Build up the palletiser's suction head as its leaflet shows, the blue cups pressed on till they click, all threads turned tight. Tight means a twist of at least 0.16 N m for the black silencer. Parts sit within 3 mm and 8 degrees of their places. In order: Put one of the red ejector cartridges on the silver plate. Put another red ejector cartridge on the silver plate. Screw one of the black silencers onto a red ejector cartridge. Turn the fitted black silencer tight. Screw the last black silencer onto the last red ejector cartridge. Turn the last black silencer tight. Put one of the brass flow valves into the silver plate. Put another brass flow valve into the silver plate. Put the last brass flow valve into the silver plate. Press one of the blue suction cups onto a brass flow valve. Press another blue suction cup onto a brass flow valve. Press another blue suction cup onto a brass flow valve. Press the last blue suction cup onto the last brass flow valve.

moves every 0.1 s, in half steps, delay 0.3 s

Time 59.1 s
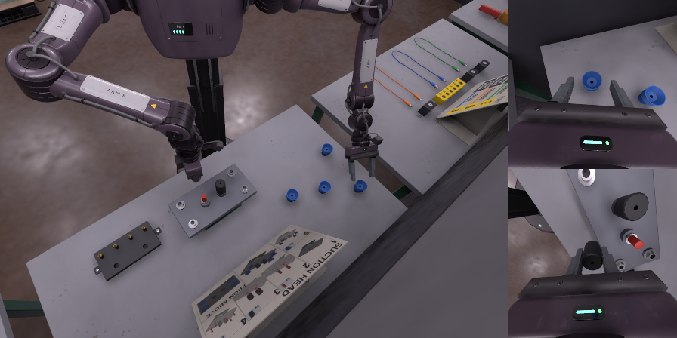C561 R462693343500600500535500406033e392599353 L615713358519565426403500475068e588602445

R521514449497490499500
R510538472
R499544492
R495542504
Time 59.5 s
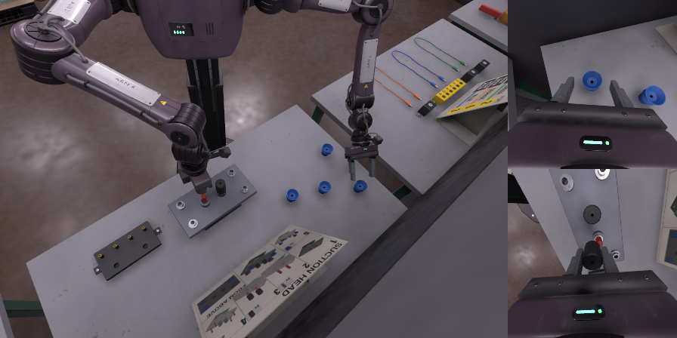C561 R469685328500600501549501413033e403586353 L615713358519565426403500475068e588602445

R496534506
R499518503
hold
hold
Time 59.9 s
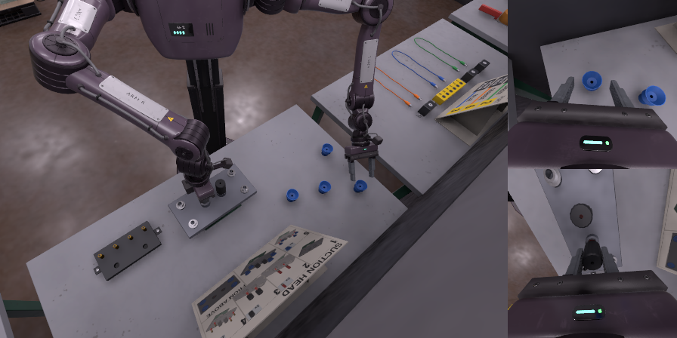C561 R469694326500600500550500413033e407591353 L615713358519565426403500475068e588602445

hold
hold
hold
R495498504
hold
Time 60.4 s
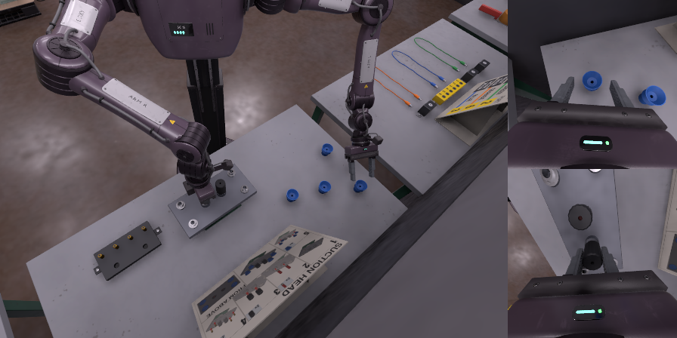C561 R470696326500600500550500413033e408592353 L615713358519565426403500475068e588602445

hold
hold
R498502501
R498506501
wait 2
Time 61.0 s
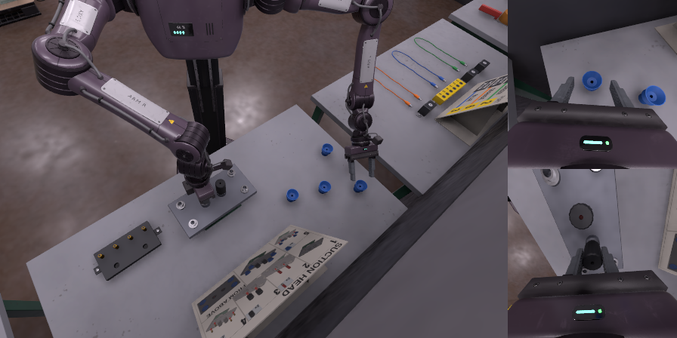C561 R469696326500600500550500413033e408592353 L615713358519565426403500475068e588602445

R499500503
hold
R497502503
R497502503
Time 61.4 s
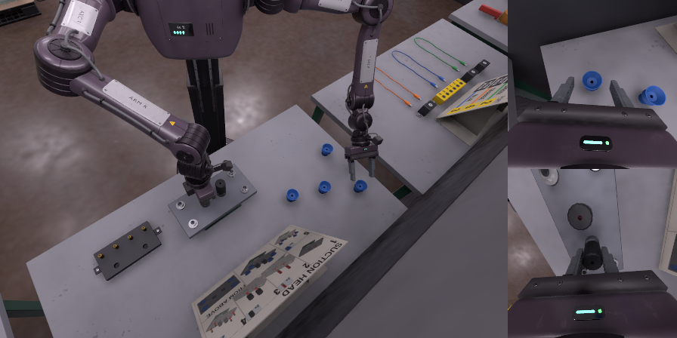C561 R469697326500600500550500413033e408593353 L615713358519565426403500475068e588602445

R497504503
R497506503
hold
R496500501500500500500
